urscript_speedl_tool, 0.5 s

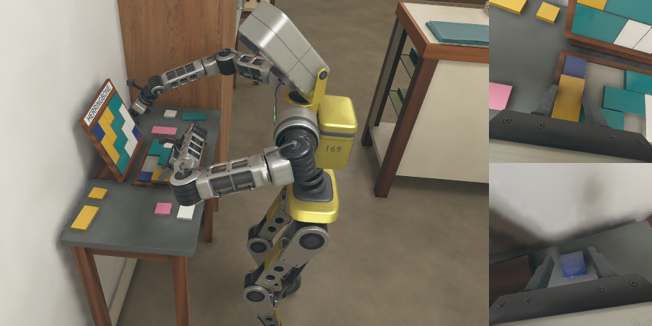R -416 974 1446, -60 80 7, 13 1 99, 66. L -227 971 1117, -56 83 3, 6 0 100, 48. Base. Camera 1017, 4 63 77, 100 -6 0

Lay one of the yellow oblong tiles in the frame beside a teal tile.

speedl(in_tool([-0.021, -0.001, 0.029, -0.01, 0.01, -0.01]), a=5) # right
rq_move(103) # right
speedl(in_tool([-0.014, 0.000, 0.025, -0.02, 0.01, 0.00]), a=5) # left
rq_move(158) # left
set_base([0.000, 0.000, 0.000])
